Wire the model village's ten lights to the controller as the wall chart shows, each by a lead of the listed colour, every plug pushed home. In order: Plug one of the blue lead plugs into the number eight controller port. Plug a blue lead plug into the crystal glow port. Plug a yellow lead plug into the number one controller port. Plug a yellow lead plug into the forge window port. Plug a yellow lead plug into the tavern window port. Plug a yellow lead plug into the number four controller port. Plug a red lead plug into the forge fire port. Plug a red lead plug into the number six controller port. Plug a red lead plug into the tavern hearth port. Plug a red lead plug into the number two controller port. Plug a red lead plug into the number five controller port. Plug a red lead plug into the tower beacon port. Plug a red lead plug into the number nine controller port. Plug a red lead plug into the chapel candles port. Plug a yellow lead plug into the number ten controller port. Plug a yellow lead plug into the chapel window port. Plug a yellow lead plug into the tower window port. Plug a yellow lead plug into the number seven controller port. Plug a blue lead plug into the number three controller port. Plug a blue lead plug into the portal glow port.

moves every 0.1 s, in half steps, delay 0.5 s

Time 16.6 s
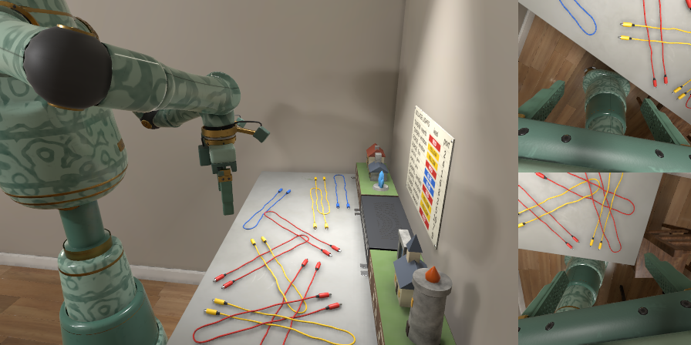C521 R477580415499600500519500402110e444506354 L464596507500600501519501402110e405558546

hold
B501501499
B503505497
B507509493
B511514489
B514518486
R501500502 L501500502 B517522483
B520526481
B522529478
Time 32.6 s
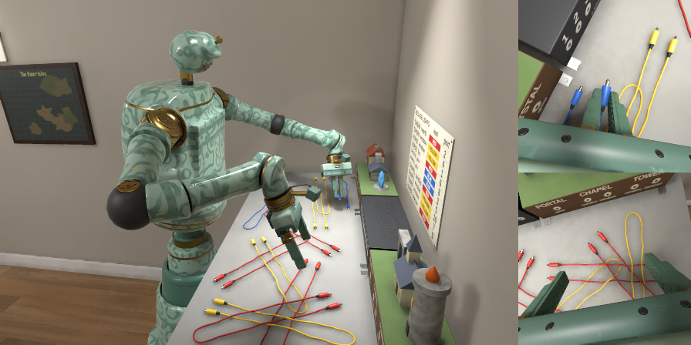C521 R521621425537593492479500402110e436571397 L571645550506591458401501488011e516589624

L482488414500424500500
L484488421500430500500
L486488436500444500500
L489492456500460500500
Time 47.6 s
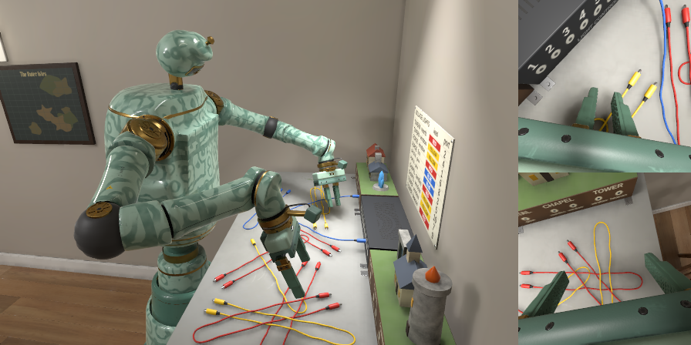C521 R517621402537593492479500402110e432571374 L562646532511591459403501475021e508588610

hold
hold
L499520498500496500500
L499540496500494500500
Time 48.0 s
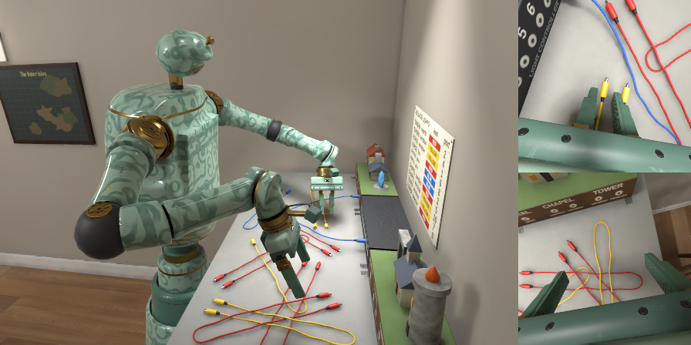C521 R517621402537593492479500402110e432571374 L554648522496591458400500510021e512590602

L499544496500494500500
L501536498
L498528499
L498520501
L498510499
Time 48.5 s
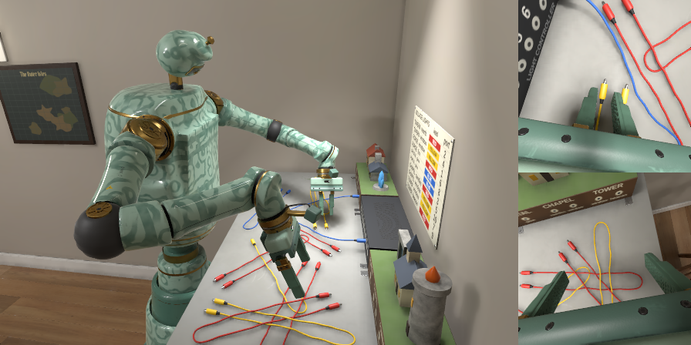C521 R517621402537593492479500402110e432571374 L554649521496591458400500510021e512591601

L500502500
L500502500500500500479
hold
hold
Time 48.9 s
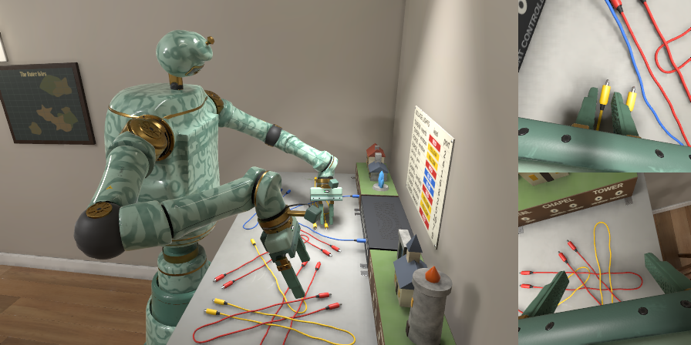C521 R517621402537593492479500402110e432571374 L554658520497591458400500507021e510595599

hold
hold
hold
hold
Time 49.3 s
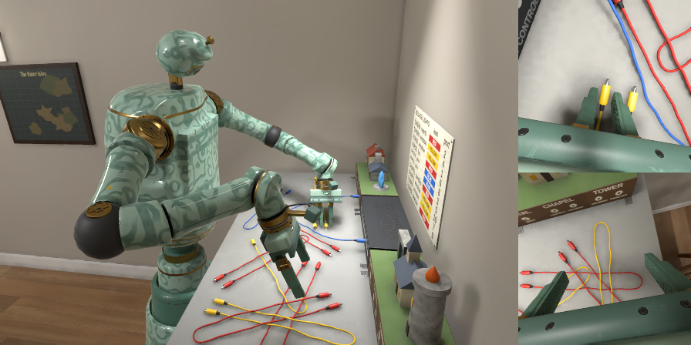C521 R517621402537593492479500402110e432571374 L554659521497591458400500507017e510595599

hold
hold
L502466501500496500500
L505432505500490500500
